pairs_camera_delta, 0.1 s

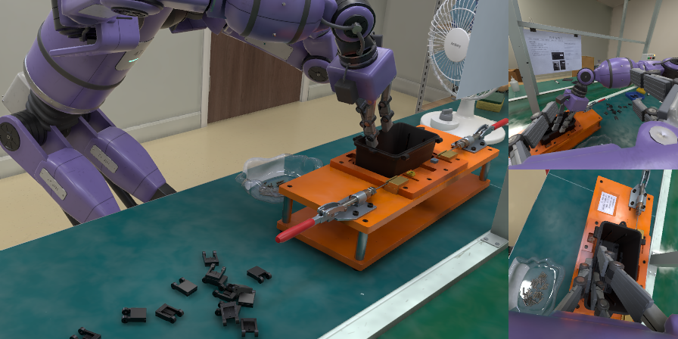R 221 -73 1154, 29 69 66, 75 27 -60, 5. L 94 -361 1162, 14 49 -86, -93 -23 -28, 128. Camera 544, 7 -91 -42

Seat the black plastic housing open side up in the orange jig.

R: position x=-2 y=+15 z=+6 rotation rx=+0.0 ry=+0.0 rz=+0.0 grip=-5 | L: position x=+0 y=+0 z=+0
